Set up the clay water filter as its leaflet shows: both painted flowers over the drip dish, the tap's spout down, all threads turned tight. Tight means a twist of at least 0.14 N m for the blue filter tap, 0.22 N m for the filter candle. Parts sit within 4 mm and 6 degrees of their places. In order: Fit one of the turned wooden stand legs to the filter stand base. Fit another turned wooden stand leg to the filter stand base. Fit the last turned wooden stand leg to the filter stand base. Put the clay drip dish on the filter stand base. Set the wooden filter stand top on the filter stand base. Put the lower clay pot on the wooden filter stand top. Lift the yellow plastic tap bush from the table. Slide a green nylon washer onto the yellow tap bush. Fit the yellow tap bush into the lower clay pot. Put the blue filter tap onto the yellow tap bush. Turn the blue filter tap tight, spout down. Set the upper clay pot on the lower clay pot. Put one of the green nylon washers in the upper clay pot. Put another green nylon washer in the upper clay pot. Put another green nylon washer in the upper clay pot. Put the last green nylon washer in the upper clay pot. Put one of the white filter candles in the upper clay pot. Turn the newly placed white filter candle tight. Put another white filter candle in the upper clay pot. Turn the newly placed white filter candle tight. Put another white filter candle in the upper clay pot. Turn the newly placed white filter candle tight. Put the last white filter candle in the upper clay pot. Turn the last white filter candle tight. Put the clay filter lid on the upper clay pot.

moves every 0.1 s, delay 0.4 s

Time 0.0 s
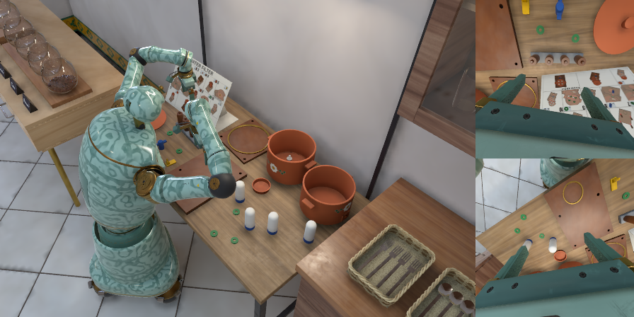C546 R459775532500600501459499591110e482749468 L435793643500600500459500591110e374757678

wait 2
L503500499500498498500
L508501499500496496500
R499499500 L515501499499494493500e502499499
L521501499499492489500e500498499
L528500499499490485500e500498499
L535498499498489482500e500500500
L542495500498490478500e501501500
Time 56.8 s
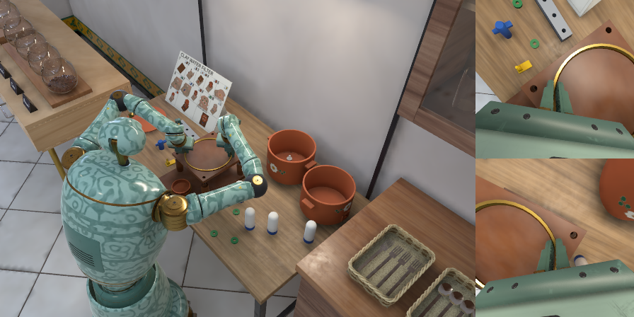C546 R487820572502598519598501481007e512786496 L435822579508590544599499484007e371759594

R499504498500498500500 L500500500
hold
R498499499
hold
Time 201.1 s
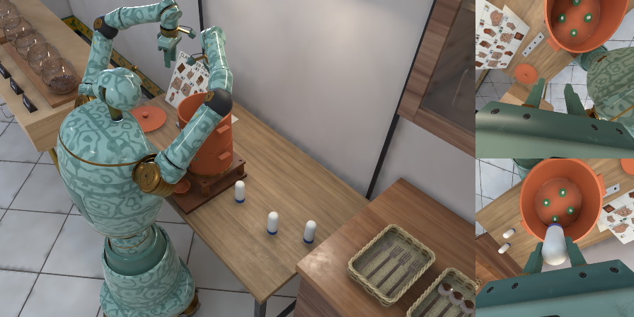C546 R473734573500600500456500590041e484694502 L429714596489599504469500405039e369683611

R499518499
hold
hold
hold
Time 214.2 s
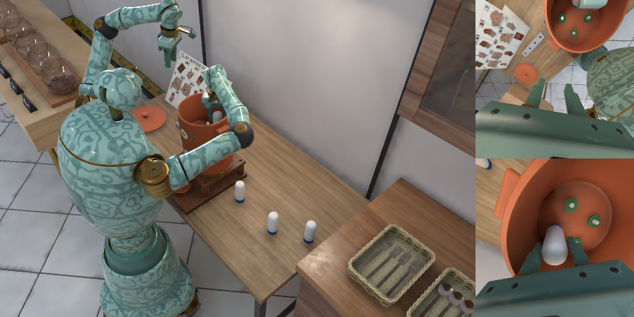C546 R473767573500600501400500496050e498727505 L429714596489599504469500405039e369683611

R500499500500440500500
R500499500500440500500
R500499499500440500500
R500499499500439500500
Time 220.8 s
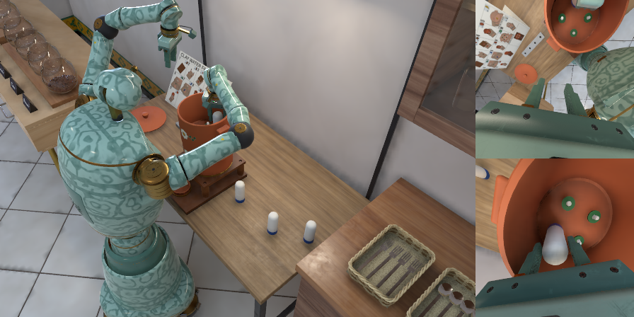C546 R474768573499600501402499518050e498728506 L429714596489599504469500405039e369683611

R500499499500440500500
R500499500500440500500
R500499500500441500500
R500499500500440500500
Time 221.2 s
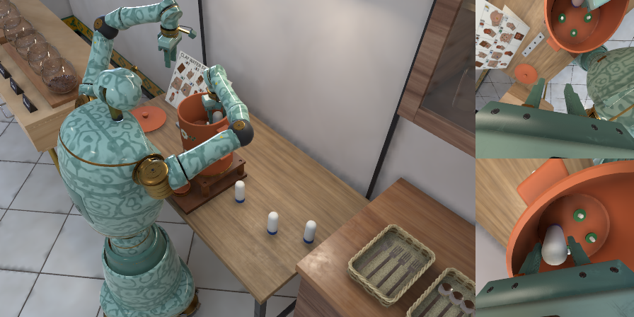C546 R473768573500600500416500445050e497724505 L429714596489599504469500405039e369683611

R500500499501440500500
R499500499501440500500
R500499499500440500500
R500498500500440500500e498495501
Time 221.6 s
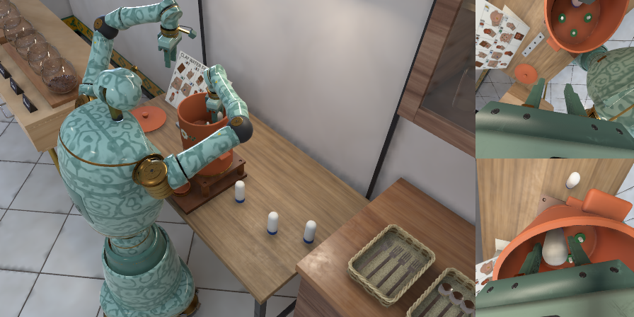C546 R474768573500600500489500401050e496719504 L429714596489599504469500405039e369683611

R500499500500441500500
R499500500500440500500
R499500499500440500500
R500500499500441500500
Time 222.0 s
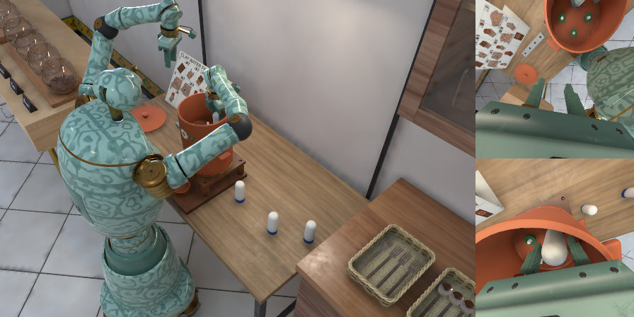C546 R474768573500600501570501428050e496716503 L429714596489599504469500405039e369683611

R500499500500441500500
R500499500500440500500
R500499500500439500500
R499499499500444500500
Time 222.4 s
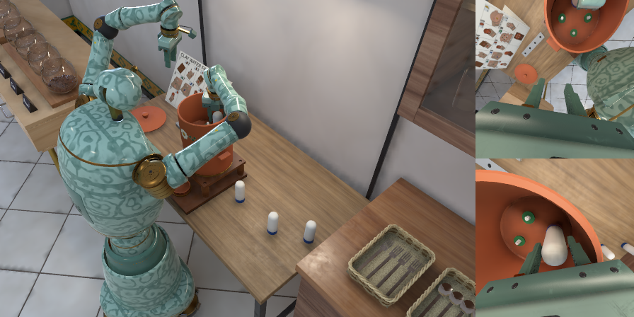C546 R473768573500600501600500508050e495714503 L429714596489599504469500405039e369683611

R499499500500464500500
hold
hold
R500500499
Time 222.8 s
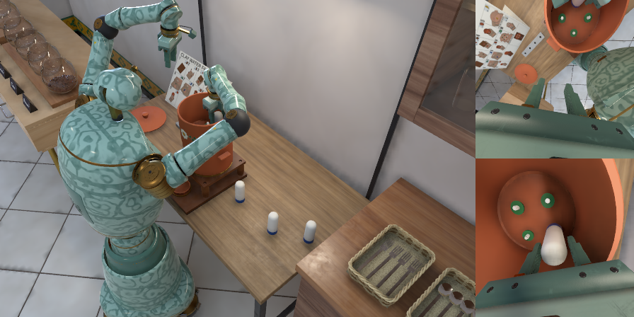C546 R474768573500600501559499581050e494711503 L429714596489599504469500405039e369683611

R500500499500500500488
hold
hold
R500499500500500500494
hold
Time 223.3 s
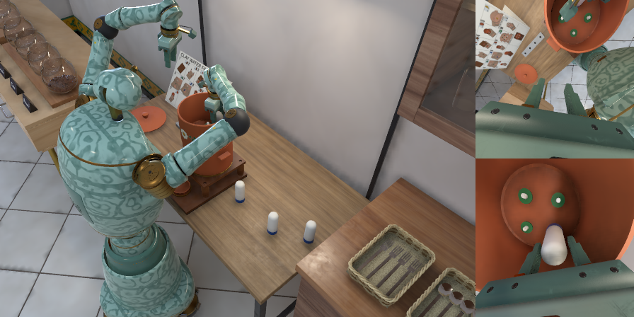C546 R474768573500600501549499587050e494711503 L429714596489599504469500405039e369683611

hold
R500499500500504500500
R500499500500525500500
R500499500500547500500
R500499500500558500500
R500499500500560500500
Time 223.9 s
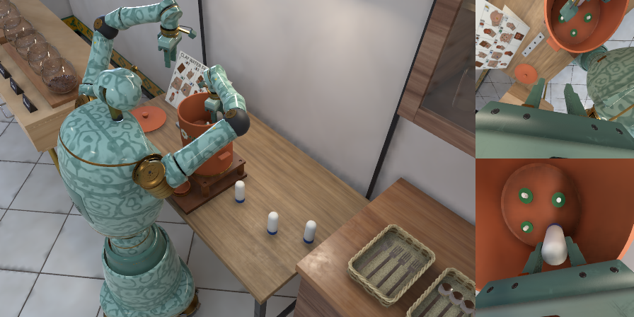C546 R473768573500600500551500586041e494711503 L429714596489599504469500405039e369683611

R500499500500561500500e504509501
R500499501500560500500
R500499501500560500500
R501499501500560500500
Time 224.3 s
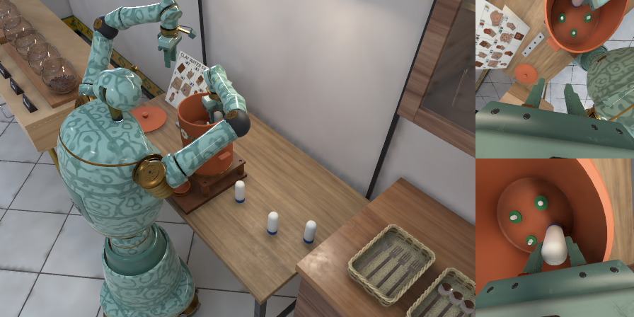C546 R473768573500600500596500527041e495713503 L429714596489599504469500405039e369683611

R501499501500560500500
R501499500500561499500
R501499500500561499500
R501499500500561500500
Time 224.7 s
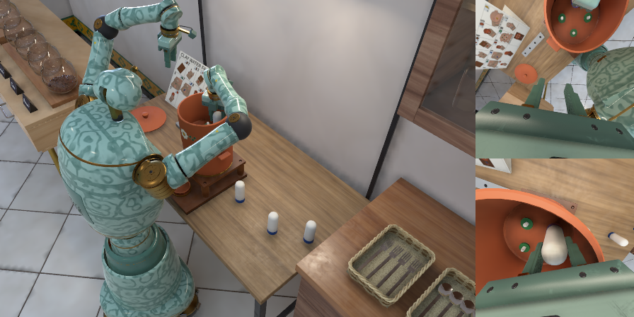C546 R473768573499600501583501444041e496716503 L429714596489599504469500405039e369683611

R501499500500561500500
R501499500500560500500
R501499500500560500500
R501499500500561500500
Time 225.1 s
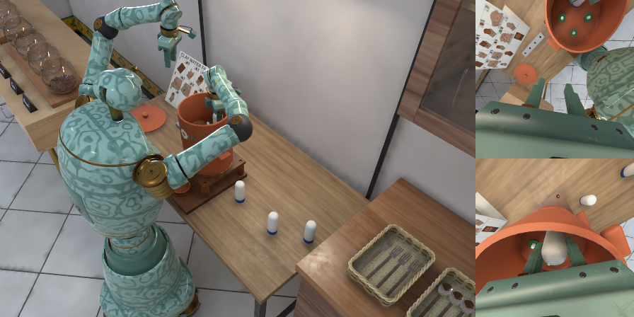C546 R473768573499600501509501400041e497719504 L429714596489599504469500405039e369683611

R501499500500561500500
R500499500500557500507
R500499500500538500504
R500500500500515500500
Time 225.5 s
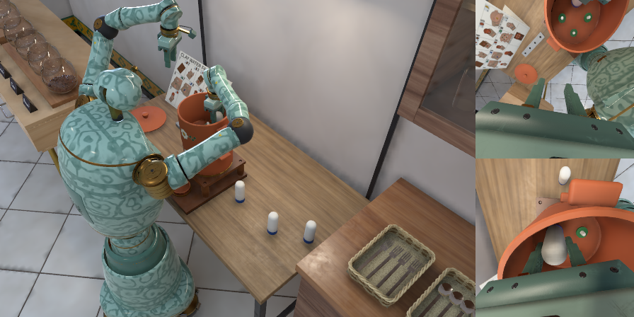C546 R473768573500600501430500429041e497723504 L429714596489599504469500405039e369683611

hold
hold
hold
hold
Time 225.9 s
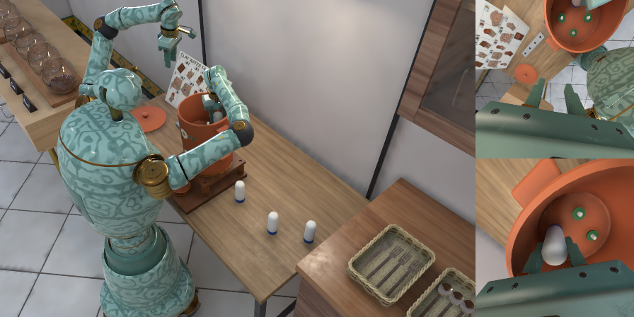C546 R473768573500600501403500474041e497725505 L429714596489599504469500405039e369683611

R500500500500502500510
R500500500500502500509
hold
hold
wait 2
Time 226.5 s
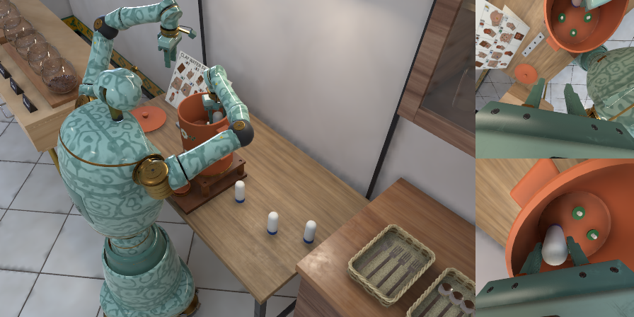C546 R474768573500600501403500475051e497725505 L429714596489599504469500405039e369683611

R499484500
R499468500
R499457499
R501454496
R509455484500501500500
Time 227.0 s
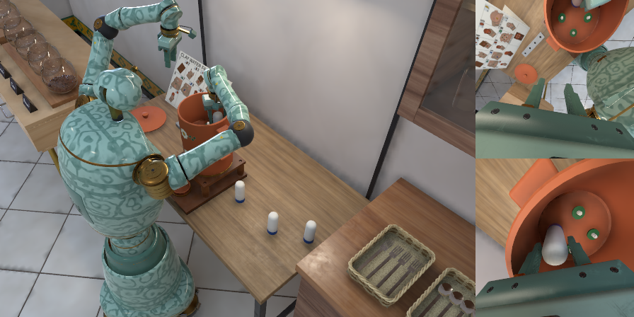C546 R474768573500600501403500476050e497724505 L429714596489599504469500405039e369683611

R517463470e506480472
R525483457500501500500e516494459
R529503450e521506451
R530517447499501500500e521514447
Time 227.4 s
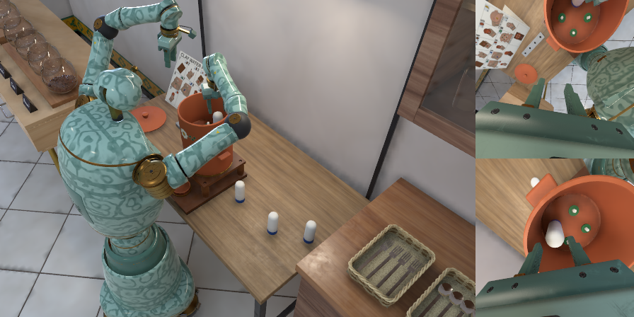C546 R474750572500600501403500476050e495711502 L429714596489599504469500405039e369683611

R528524450e518520447
R524535457499502500500
R519546465
R512555479
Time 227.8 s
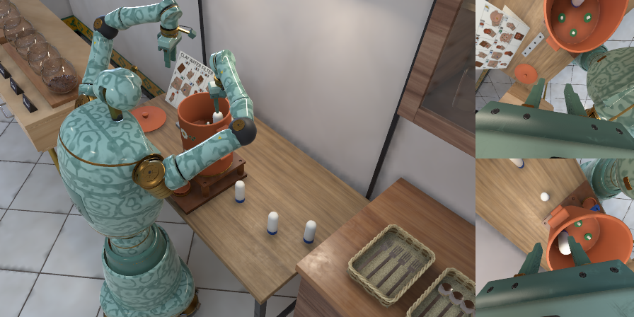C546 R485745554500600502403500477050e502712483 L429714596489599504469500405039e369683611

R506560490500501500500
R501562496500502500500
R500562498
R500562499500501500500
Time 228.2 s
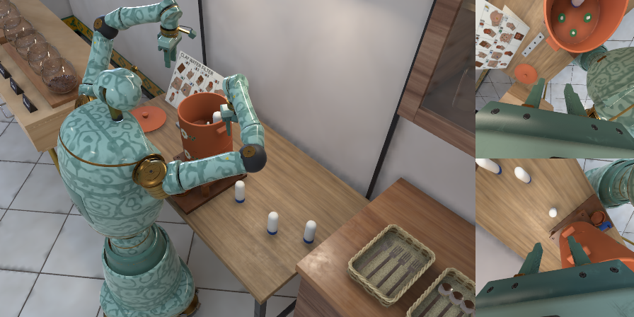C546 R495761538500600501402500480050e508725467 L429714596489599504469500405039e369683611

R499561500500501500500
R499558500500501500500
R499554500
R500544500501501500500
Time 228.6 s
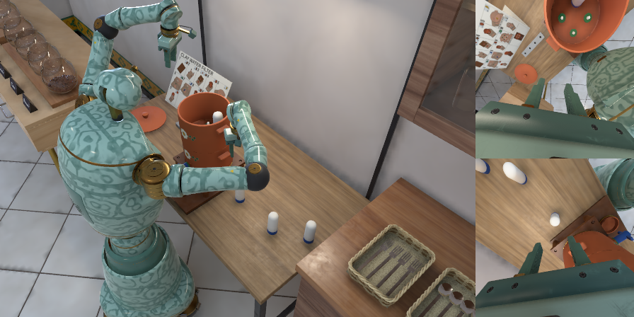C546 R497788536500600501402500482050e509740464 L429714596489599504469500405039e369683611

R500533500
R500518500
hold
hold
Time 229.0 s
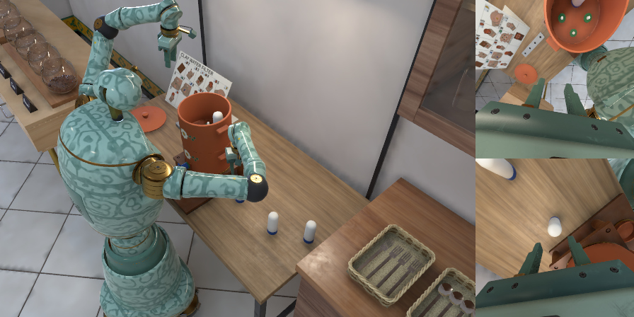C546 R496812537500600500401500483050e508753465 L429714596489599504469500405039e369683611

hold
R500511500500500500512
R500522500
R499527499
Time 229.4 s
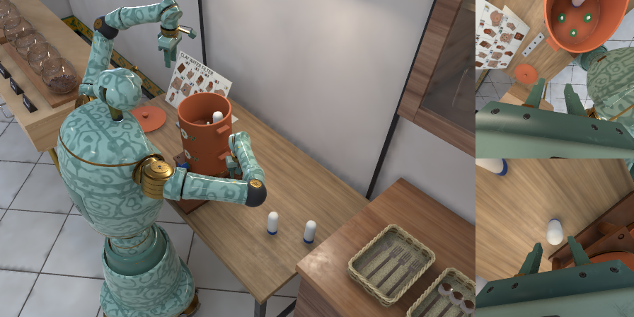C546 R497818537500600501401500484050e507755465 L429714596489599504469500405039e369683611

R499525500
R499524500e498509503
R500521500
R500513499
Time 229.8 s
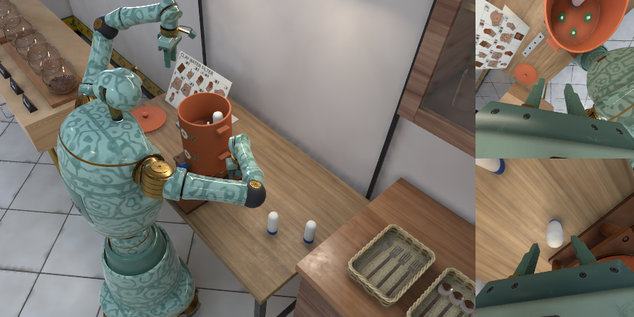C546 R497825537500600501401500484062e507759465 L429714596489599504469500405039e369683611

hold
hold
hold
R500499500500500499475
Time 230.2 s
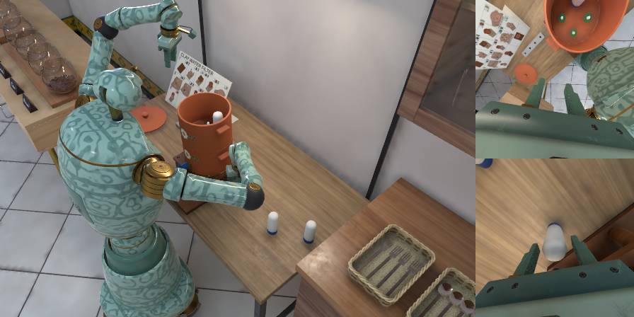C546 R497834537500600501401500484062e506763466 L429714596489599504469500405039e369683611

hold
R500499500500500500500
hold
hold
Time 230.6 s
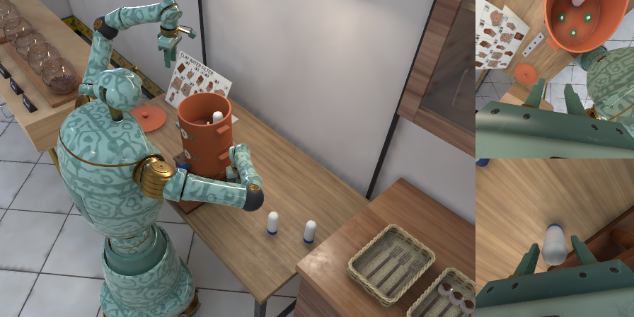C546 R497835537500600501401500484060e506763466 L429714596489599504469500405039e369683611

R499500500500500500494
hold
hold
R499482500500497500500
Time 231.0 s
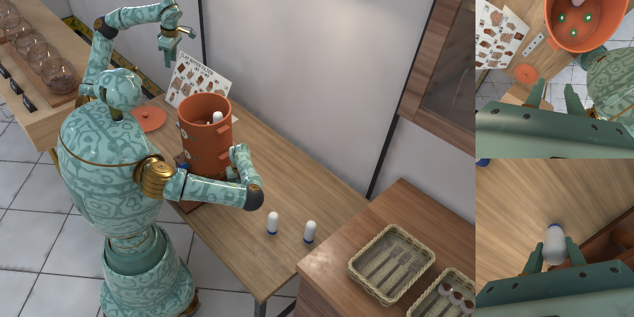C546 R497835537500600501401501484041e506763466 L429714596489599504469500405039e369683611

R499463500500494500500
R500447500500489500500
R500439500500484500500
R500434500500482500500
R500433500500481500500
R499435500500481500500
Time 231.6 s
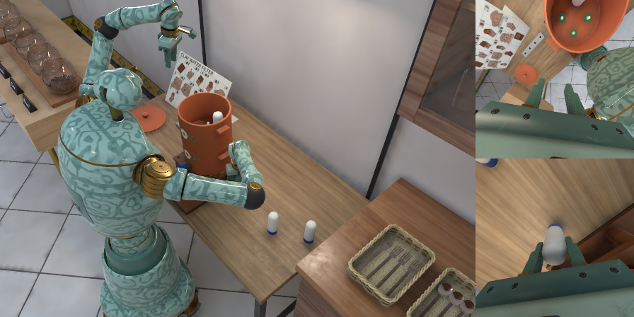C546 R497825537500600501402501478041e507756465 L429714596489599504469500405039e369683611

R500435499499482500500
R500435500499482500500
R499434500500482500500
R499435500500482500500
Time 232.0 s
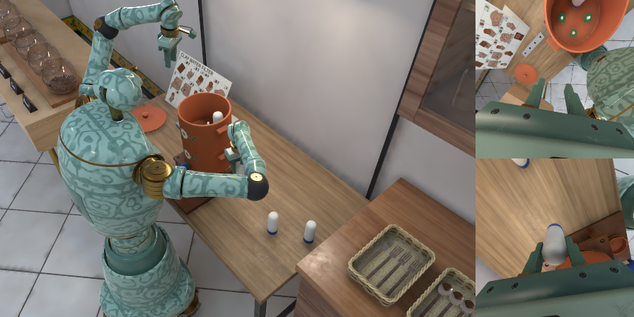C546 R497798537501600501412501453041e509741464 L429714596489599504469500405039e369683611

R499434500500481500500
R499434500500480500500
R497435501500477500500
R493440504500469500500
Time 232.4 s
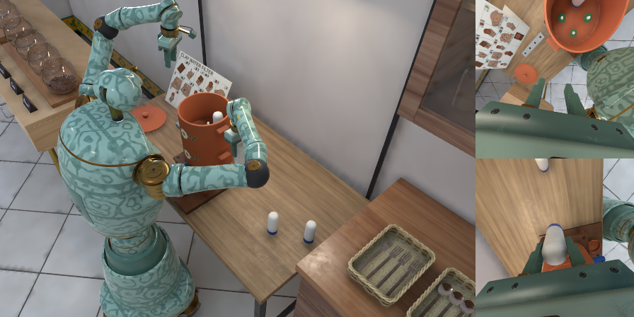C546 R496771536500600501427501432041e508725465 L429714596489599504469500405039e369683611

R488446508500459500500
R485460510500452500500
R483473512500450499500
R481482512501449500500
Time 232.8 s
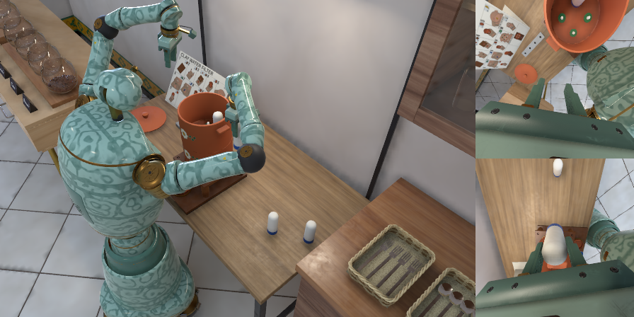C546 R495744536500600501453501412041e502708467 L429714596489599504469500405039e369683611

R480485513500449500500
R480486513500449500500
R480487513501449500500
R480487513501449500500
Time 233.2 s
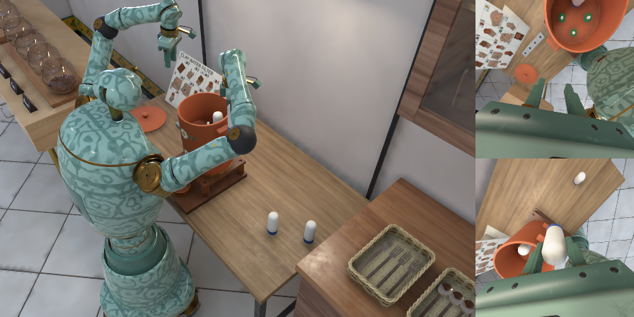C546 R488729541500600500521500402041e496697473 L429714596489599504469500405039e369683611

R481487513500449500500
R481487513500449500500
R480487513500450500500
R480486512500449500500
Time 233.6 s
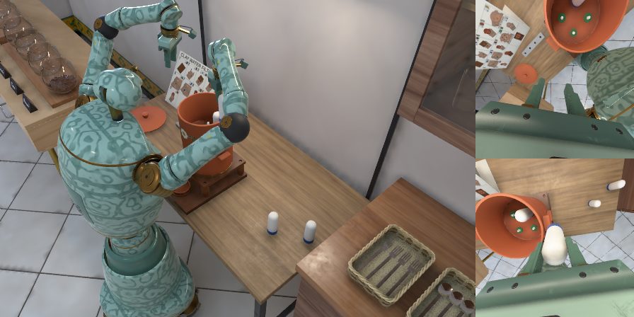C546 R480723546500600501582501443041e491691479 L429714596489599504469500405039e369683611

R480487512500449500500
R480488513500449501500
R481490513500449501500
R482498512501449500500
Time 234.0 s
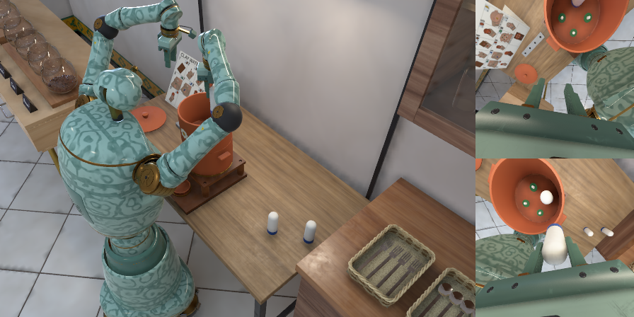C546 R471718552500600500599500514041e485686485 L429714596489599504469500405039e369683611

R483509511501451500500
R487528508500457500500
R491544505500466500500
R496552502500480501500
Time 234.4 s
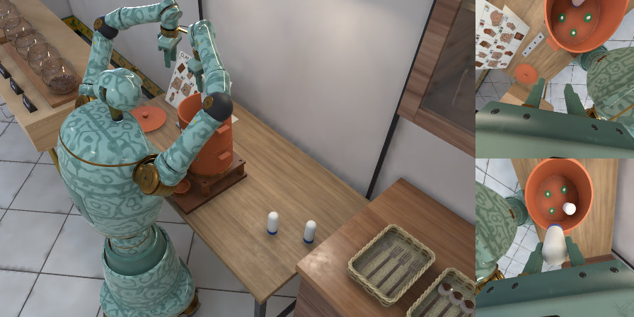C546 R463714557500600500563500577041e479683491 L429714596489599504469500405039e369683611

R499550500
R500549499
R499547499
R499541499
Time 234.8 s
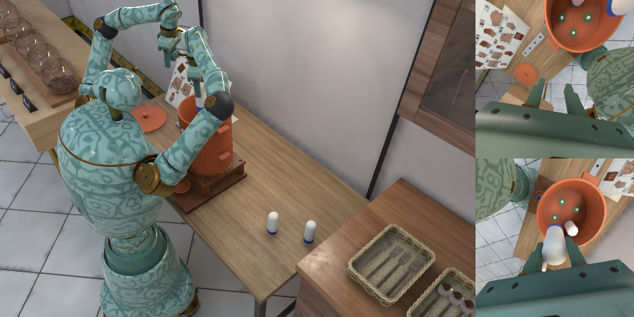C546 R458728561500600501511499599041e485691494 L429714596489599504469500405039e369683611

R500532499
R500519499
hold
hold
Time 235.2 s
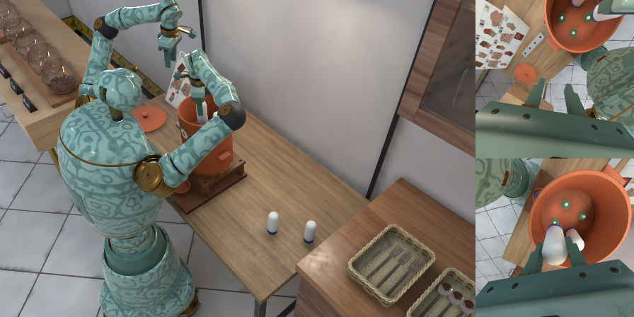C546 R459749561500600501509499600041e493702496 L429714596489599504469500405039e369683611

hold
R499500500500491500500
R499501500500481500500
R499502499500477500500
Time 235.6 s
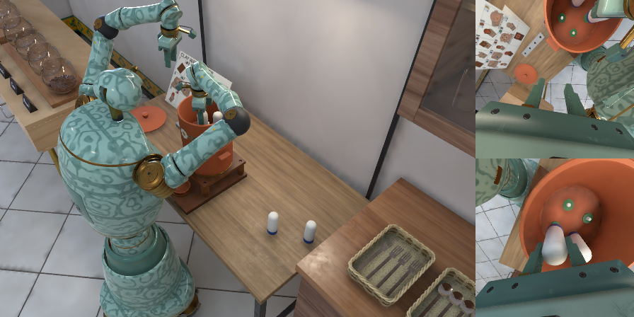C546 R459756561500600501509499600041e494705497 L429714596489599504469500405039e369683611

R500501499500477500500
R500501499500477500500
R500502500500476500500
R499502500500477500500
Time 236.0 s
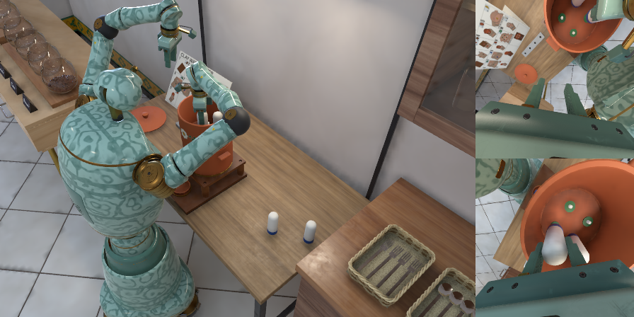C546 R459756561500600501491499600041e494705497 L429714596489599504469500405039e369683611

R499502499500477500500
R499501499500476500500
R499501499500476500500
R500502500500477500500
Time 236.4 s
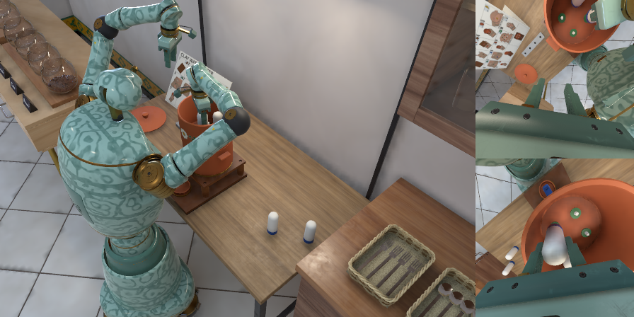C546 R459758561500600501458499591041e494705497 L429714596489599504469500405039e369683611

R500502500500477500500
R500503500500477500500
R499504499500478499500
R499510499500484499500
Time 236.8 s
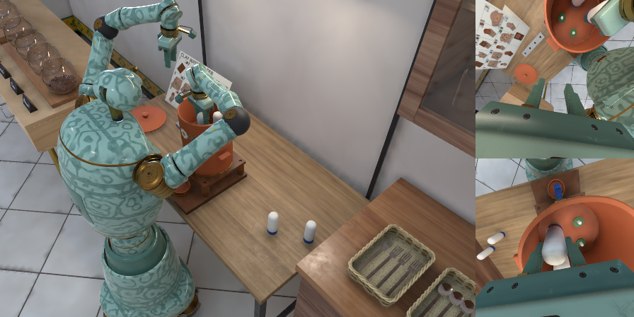C546 R459759561500600501429499571041e494705497 L429714596489599504469500405039e369683611

R499514500500492500500
R499515500
R500511499
R500506499
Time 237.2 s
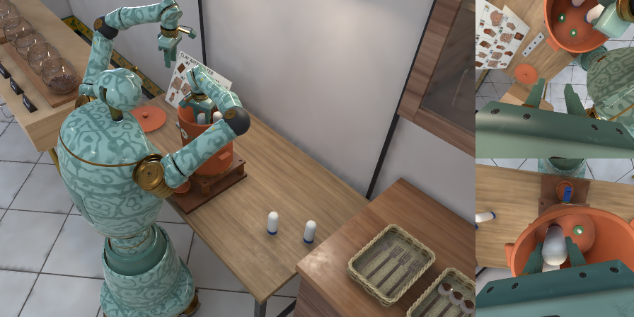C546 R459761561500600500410500544041e494705497 L429714596489599504469500405039e369683611

hold
hold
hold
R499501500500523500500
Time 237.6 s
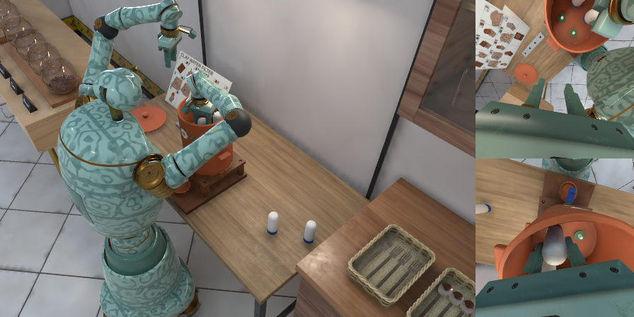C546 R459766561500600500409500541041e495708498 L429714596489599504469500405039e369683611

R499501500500546500500
R499501500500556500500
R499501500500557499500
R499501500500557499500e503510503
